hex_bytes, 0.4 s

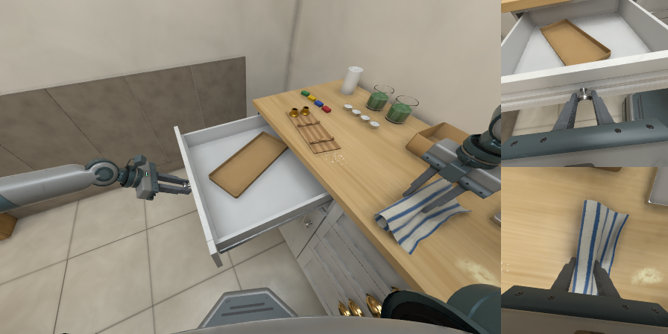R 458 435 259, 0 100 0, 43 0 -90, 43. L -246 572 399, 65 70 29, 41 0 -91, 34. Base. Head -6 49. Camera 608, 0 75 66, 100 0 0

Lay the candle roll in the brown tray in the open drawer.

7FF7F554E800800800B1E712803714800800800CFF800800800800800
